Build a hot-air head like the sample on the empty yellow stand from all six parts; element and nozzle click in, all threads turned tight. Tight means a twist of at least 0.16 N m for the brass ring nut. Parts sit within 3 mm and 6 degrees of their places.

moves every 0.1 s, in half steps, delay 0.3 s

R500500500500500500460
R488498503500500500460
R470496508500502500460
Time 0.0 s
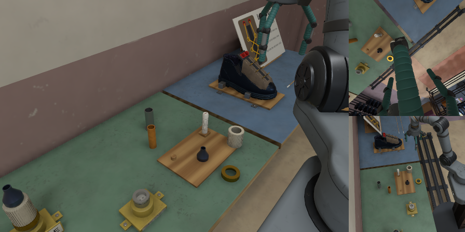C535 R566571417500600500567500574128e562482360

R441510515500502500460
R412530524500504500460
R397550529500504500463
R397564529500504500500
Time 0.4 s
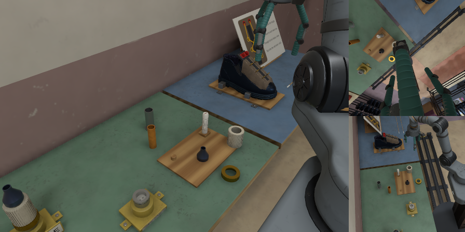C535 R560572419500600500568500573107e559482362

R408576525502504501500
R420584523502504501500
R429594521502504501500
R442602518504504502500
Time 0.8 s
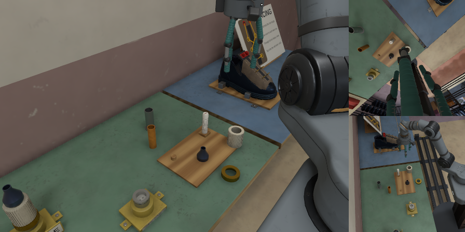C535 R540583424501600499570500571075e549486369

R458604512504504502500
R475596506504504502500
R489572506
R498546504501502503500
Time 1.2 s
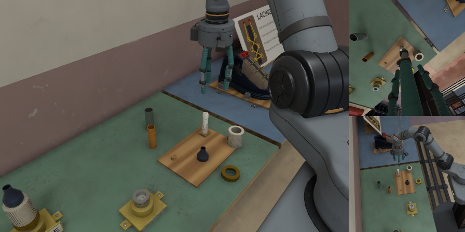C535 R526605428501600499573500569070e538496380

R502526501
R502512501502500501500
R500504500
hold
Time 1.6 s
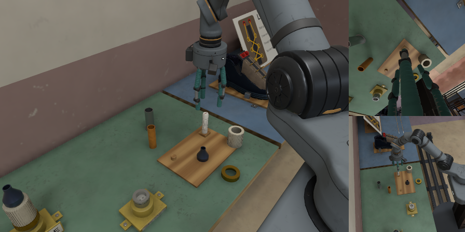C535 R523619429500600499574501567070e534504387

hold
R500504500500500500462
R499524502
R498548505
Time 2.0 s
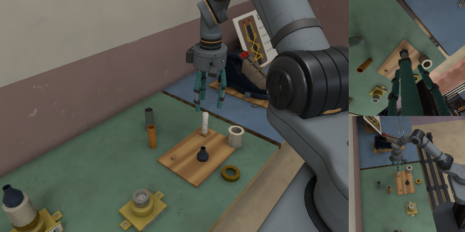C535 R523620429500600500574500567070e534505387

R498570505
R498578504
R499560502
R500536500
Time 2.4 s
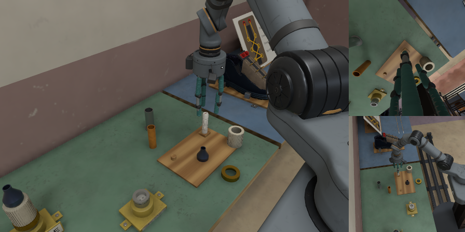C535 R523627429500600500574500567051e533508389

R502514501
hold
hold
hold
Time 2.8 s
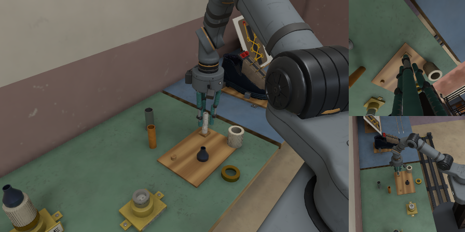C535 R523639429500600500574500567032e532517394

R500502500500500500480
hold
R500502500
hold
hold
